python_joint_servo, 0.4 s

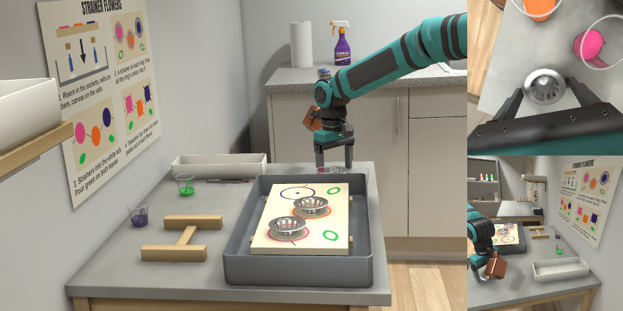R joints 54 4 110 0 66 1, 422 -489 23, 0 0 -100, 82 58 0, 91. Camera 543 1062 550, 10 -95 -29, -99 -8 -8
arm.servo_j([0.935, 0.069, 1.921, 0.004, 1.150, 0.019])
arm.gripper.move(0.091)

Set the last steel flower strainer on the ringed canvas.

arm.servo_j([0.936, 0.070, 1.920, 0.004, 1.151, 0.019])
arm.gripper.move(0.069)
